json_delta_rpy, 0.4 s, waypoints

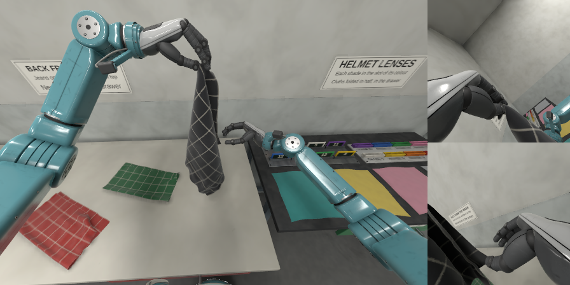R 547 -51 1138, -10 95 -29, 98 15 14, 32, tips 15 23 125, 21 70 125, 4 70 125. L 487 22 1401, 4 -74 -67, -3 67 -74, 0, tips 14 -43 124, 21 -51 125, 6 -51 126. Base. Head 0 42. Camera 115 0 1500, 74 0 -67, 0 -100 0

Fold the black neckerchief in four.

{"right": {"position": {"x": -1.3, "y": 15.6, "z": -4.0}, "rotation": {"roll": 0.1, "pitch": 0.0, "yaw": -0.1}, "thumb": {"thumb_x": 0.1, "thumb_y": -0.1, "thumb_z": 0.0}, "index": {"index_x": 0.0, "index_y": -0.2, "index_z": 0.0}, "middle": {"middle_x": -0.1, "middle_y": 0.8, "middle_z": 0.1}}, "left": {"position": {"x": -0.1, "y": 0.0, "z": 0.0}, "rotation": {"roll": 0.0, "pitch": 0.0, "yaw": -0.1}, "thumb": {"thumb_x": 5.1, "thumb_y": -28.2, "thumb_z": -13.9}, "index": {"index_x": -1.3, "index_y": 17.9, "index_z": -9.2}, "middle": {"middle_x": -0.9, "middle_y": 10.1, "middle_z": -5.4}}, "head": {"pan": 0.0, "tilt": 0.2}}
